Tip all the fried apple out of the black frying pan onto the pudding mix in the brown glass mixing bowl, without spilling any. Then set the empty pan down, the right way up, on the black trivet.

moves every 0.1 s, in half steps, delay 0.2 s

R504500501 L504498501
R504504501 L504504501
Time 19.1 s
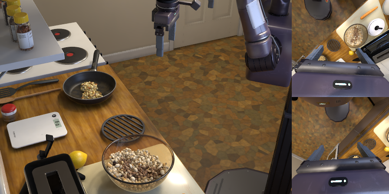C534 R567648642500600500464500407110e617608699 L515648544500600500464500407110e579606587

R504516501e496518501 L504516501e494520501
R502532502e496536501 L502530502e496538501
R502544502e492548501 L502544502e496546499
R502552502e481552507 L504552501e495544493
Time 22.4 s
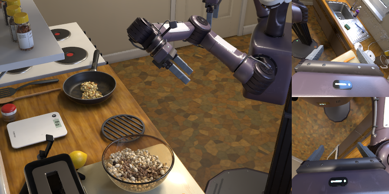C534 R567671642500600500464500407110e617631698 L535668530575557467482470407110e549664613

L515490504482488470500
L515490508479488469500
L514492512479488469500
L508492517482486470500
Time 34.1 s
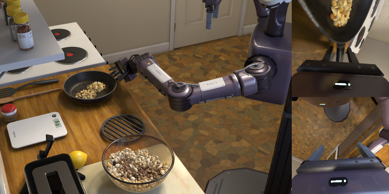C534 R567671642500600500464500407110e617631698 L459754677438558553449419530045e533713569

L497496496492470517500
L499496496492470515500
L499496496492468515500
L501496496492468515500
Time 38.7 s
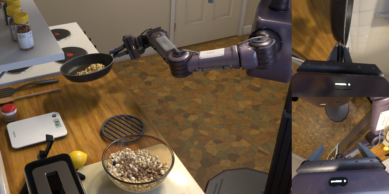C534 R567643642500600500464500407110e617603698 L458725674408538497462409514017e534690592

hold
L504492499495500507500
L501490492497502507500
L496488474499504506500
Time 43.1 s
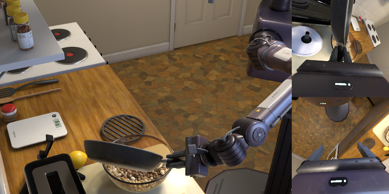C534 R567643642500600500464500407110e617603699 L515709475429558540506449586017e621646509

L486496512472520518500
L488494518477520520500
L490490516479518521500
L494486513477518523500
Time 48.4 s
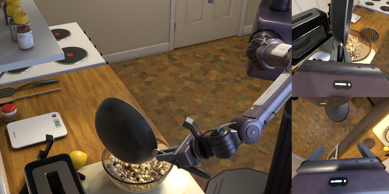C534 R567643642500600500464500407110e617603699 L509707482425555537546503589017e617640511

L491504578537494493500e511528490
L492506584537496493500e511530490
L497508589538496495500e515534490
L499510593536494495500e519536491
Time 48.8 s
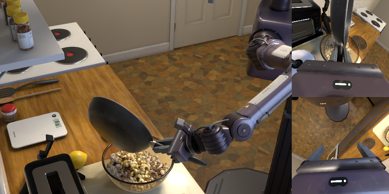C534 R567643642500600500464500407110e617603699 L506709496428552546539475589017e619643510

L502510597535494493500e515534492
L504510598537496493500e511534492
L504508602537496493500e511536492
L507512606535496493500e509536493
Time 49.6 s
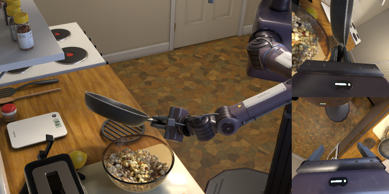C534 R567643642500600500464500407110e617604699 L506717538429535562520426565017e625655507

L518532598533492487500e478534489
L517536592532492485500e470534488
Re496506499 L518542582530492486500e462534489
L516544572526492486500e452532491
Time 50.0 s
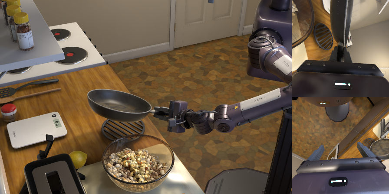C534 R567643642500600500464500407110e617603699 L508724561429528564506411545017e622661505

L515542564524494486500e452530493
L514536555521494489500e443520496
L514536538515496494500e435508497
Re495502497 L510536525510498497500e432502502
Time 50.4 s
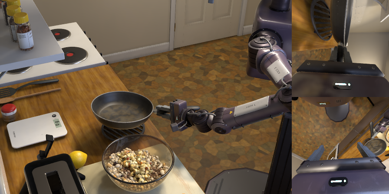C534 R567643642500600500464500407110e617604699 L511735577428525564489404525017e613668504

L504532514e436502503
Re497504496 L505528505e444502506
L502518500e454502506
Re498504498 L504516501e466504505
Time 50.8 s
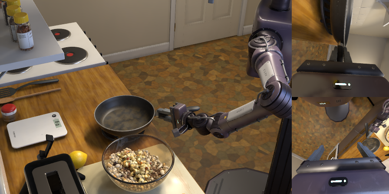C534 R567643642500600500464500407110e616603699 L513744583428525564482403517017e599670503

L502504502e476502503
L504502501500498500500e492500501
Re496504499 Le498496500
L504500499500500500500
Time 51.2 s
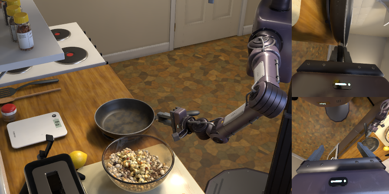C534 R567643642500600500464500407110e617603699 L513748583427523564484403517017e592671505

hold
hold
L502496500501500504500
hold
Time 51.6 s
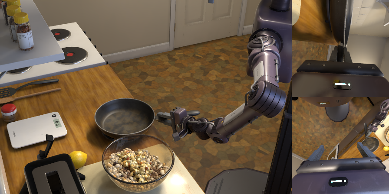C534 R567643642500600500464500407110e617604699 L513748583427523564484403517017e591671505

L502496502
hold
L502498502500500500538
hold
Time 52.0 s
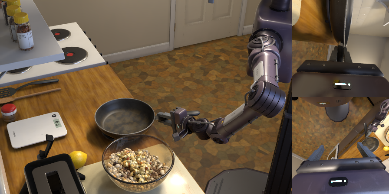C534 R567643642500600500464500407110e617603699 L513748583427523564484403517017e591671505

hold
hold
hold
hold
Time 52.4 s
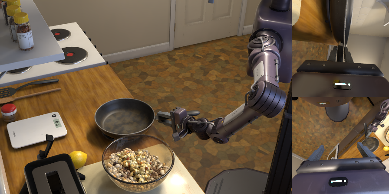C534 R567643642500600500464500407110e616603699 L513748583427523564484403517030e591671505

hold
hold
L504498499
L513494492499498496500
L525490480e528480496
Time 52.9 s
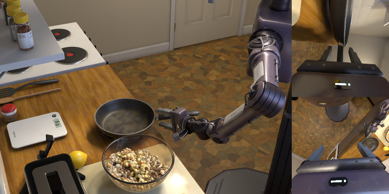C534 R567643642500600500464500407110e616604699 L513748583427523564484403517055e591671505

L542486468e526468498
L553482458e534458499
L552468456e557452500
L545454461
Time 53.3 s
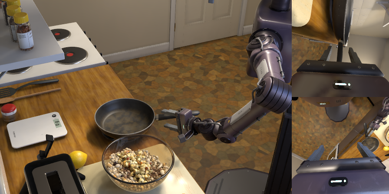C534 R567643642500600500464500407110e617604699 L519746578427525564482403517055e596666504

L538442470
L531434477500502500515
L522440485
L515452490500500500500
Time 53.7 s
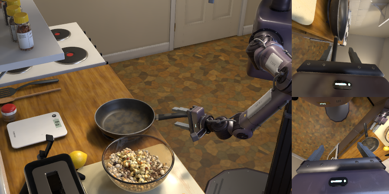C534 R568643642500600500464500407110e616604699 L528736570427525564482403517055e610654505

L509470495
L506488499
hold
hold
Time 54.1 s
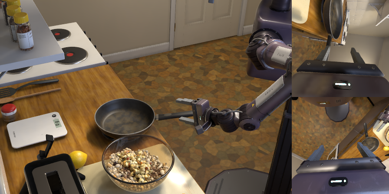C534 R567643642500600500464500407110e616604699 L531727568427525564482403518070e619644509

hold
hold
hold
hold
L502500500
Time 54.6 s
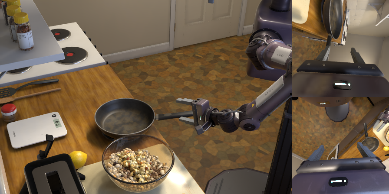C534 R567643642500600500464500407110e616604699 L531727568427525564482403517070e619644510

hold
hold
L502498500
hold
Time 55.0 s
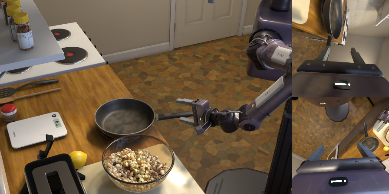C534 R567643642500600500464500407110e616604699 L531727567427525564482403517070e619644509

hold
hold
hold
hold
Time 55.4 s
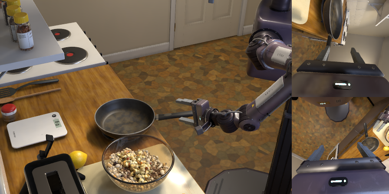C534 R567643642500600500464500407110e616604699 L531727567427525564482403517070e619644509

hold
hold
hold
hold
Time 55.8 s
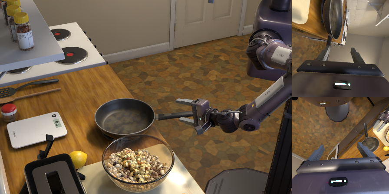C534 R567643642500600500464500407110e616604699 L531727567427525564482403517070e619644509

done
